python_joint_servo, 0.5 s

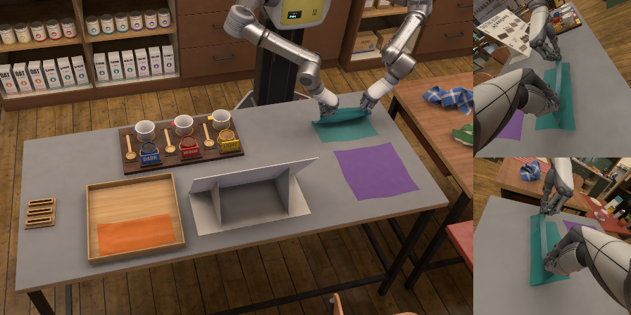R joints 92 52 -95 94 111 -40 -3, 690 -100 903, -17 1 -99, 54 84 -8, 0, tips 17 42 135, 26 53 135, 6 53 136, -11 47 60. L joints 93 47 -92 83 126 -48 -26, 700 86 911, -17 0 -99, -35 94 6, 0, tips 18 -47 135, 27 -59 136, 7 -62 135, -11 -47 60. Torso joints 645. Base. Camera 1999 -900 2231, -64 21 -74, 27 96 3
right.servo_j([1.609, 0.906, -1.650, 1.637, 1.940, -0.691, -0.049])
right.gripper.move(0.000)
right.move_thumb(0.017, 0.042, 0.135)
right.move_index(0.026, 0.053, 0.135)
right.move_middle(0.006, 0.053, 0.136)
right.move_ring(-0.011, 0.047, 0.060)
left.servo_j([1.616, 0.822, -1.605, 1.448, 2.192, -0.832, -0.454])
left.gripper.move(0.000)
left.move_thumb(0.018, -0.047, 0.135)
left.move_index(0.027, -0.059, 0.136)
left.move_middle(0.007, -0.062, 0.135)
left.move_ring(-0.011, -0.047, 0.060)
torso.move(0.645)
base.move(0.000, 0.000, 0.000)

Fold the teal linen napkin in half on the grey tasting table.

right.servo_j([1.528, 0.799, -1.545, 1.377, 2.092, -0.849, -0.326])
right.move_thumb(0.019, 0.060, 0.129)
right.move_index(0.023, 0.045, 0.132)
right.move_middle(0.006, 0.044, 0.132)
right.move_ring(-0.011, 0.046, 0.061)
left.servo_j([1.556, 0.704, -1.546, 1.204, 2.219, -0.949, -0.535])
left.move_thumb(0.020, -0.062, 0.129)
left.move_index(0.024, -0.049, 0.132)
left.move_middle(0.006, -0.055, 0.132)
left.move_ring(-0.011, -0.046, 0.061)
torso.move(0.646)
